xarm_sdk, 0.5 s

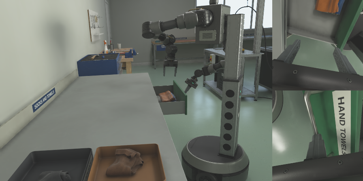R 308 -127 704, 48 29 -83, 70 44 56, 0. L 352 144 921, 7 4 -100, -84 -53 -8, 80. Base. Camera -370 1859 1321, 50 -82 -27, -86 -51 -5
right.set_servo_cartesian([307.6, -127.5, 703.9, 145.6, 0.3, 121.8])
right.set_gripper_position(0)
left.set_servo_cartesian([351.9, 143.7, 921.2, -175.4, 0.0, -57.9])
left.set_gripper_position(618)
base.move(0.0, 0.0, 0.0)

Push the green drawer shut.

right.set_servo_cartesian([295.0, -134.4, 690.5, 146.1, 0.0, 122.2])
right.set_gripper_position(5)
